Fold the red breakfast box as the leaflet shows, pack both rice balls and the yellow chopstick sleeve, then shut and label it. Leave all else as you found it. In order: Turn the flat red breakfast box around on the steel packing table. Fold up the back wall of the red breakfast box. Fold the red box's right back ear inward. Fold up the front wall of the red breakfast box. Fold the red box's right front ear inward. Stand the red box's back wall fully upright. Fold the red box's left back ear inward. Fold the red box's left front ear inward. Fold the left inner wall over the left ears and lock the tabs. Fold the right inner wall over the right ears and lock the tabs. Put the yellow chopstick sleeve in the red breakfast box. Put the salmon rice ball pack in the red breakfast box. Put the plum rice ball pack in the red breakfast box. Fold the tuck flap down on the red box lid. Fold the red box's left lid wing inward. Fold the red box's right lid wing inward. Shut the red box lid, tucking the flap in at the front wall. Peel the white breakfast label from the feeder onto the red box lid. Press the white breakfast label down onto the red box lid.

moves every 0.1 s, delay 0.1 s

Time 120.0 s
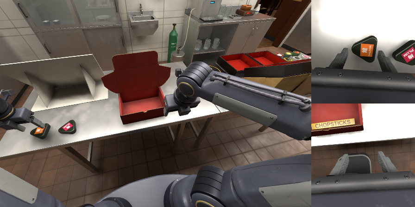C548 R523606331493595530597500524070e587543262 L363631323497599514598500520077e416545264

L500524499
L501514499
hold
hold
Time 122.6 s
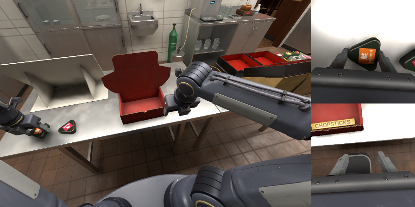C548 R523606331493595530597500524070e587543262 L363639323497599514598500520069e415546266

hold
L501484499
L504469500
L520465506
L539474511
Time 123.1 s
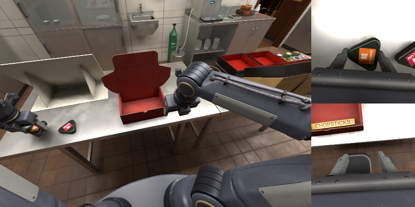C548 R523606331493595530597500524070e587543262 L366630324497599514598500520069e417544262

L552481516500499500500
L558484517
L561487518
L560488517
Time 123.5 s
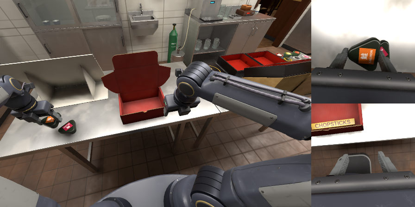C548 R523606331493595530597500524070e587543262 L389623332497599514598500521069e423540257

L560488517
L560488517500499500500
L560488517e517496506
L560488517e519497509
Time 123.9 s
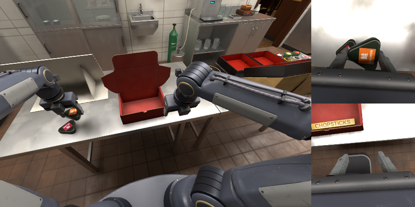C548 R523606331493595530597500524070e587543262 L413619339496599513597501522069e429538258

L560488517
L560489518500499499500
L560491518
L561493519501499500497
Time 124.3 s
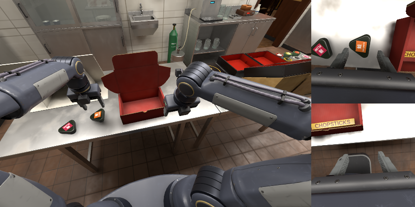C548 R523606331493595530597500524070e587543262 L437615347497599513597500523068e437538263

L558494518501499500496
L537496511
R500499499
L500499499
